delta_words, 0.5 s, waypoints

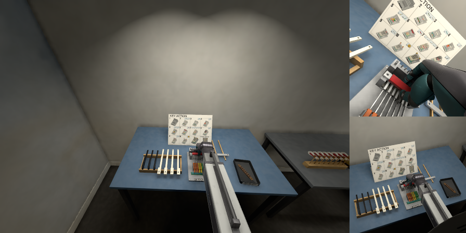R 195 793 639, -1 100 0, 2 0 100, 15, tips 15 31 122, 24 61 122, 6 60 123, -8 29 71, -18 29 63. Base. Camera 872, 0 56 83, 100 0 0

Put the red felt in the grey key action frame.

R left 1 down 4 tipnear 1 close 15t502512496i499496499m499495498r500500498l501500501 B500500500
